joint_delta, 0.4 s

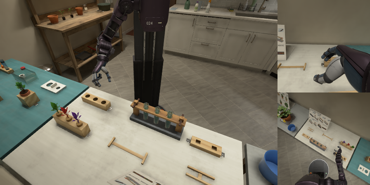R joints -20 33 12 131 13 -65 80, 410 -303 262, 48 35 -80, 61 -80 2, 50, tips 13 8 104, 20 71 105, 6 71 105, -9 34 55, -18 33 50. Torso joints 867. Base. Camera 1035 -156 724, -75 5 -66, 7 100 0

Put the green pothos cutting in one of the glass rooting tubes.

R469453608423449523547501t500500500i500500500m500500500l500500500 B500500500
